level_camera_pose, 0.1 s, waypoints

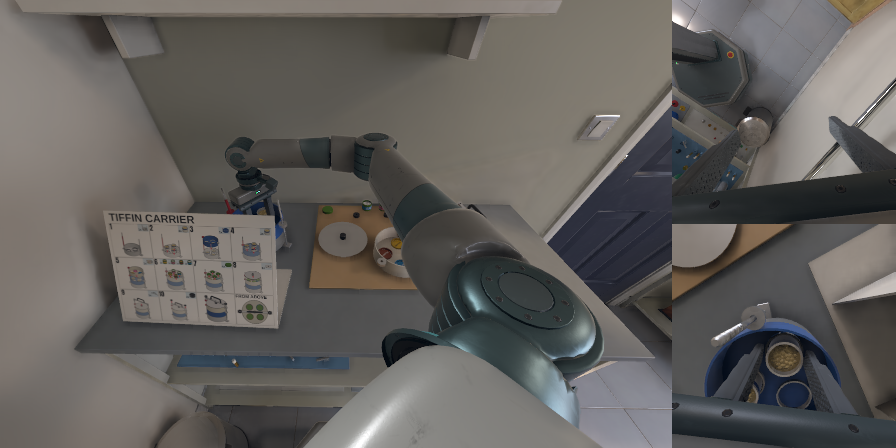R -242 509 557, 0 100 0, -62 0 -79, 59. L -496 268 -369, 0 100 0, -71 0 -70, 128. Base. Head -45 41. Camera 1461, 0 66 75, 100 0 0
R439627389500600500438500421059 L376567158500600500429500430128 B500500500 E500500

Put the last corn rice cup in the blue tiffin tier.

R439615389500600500438500422059 E504499
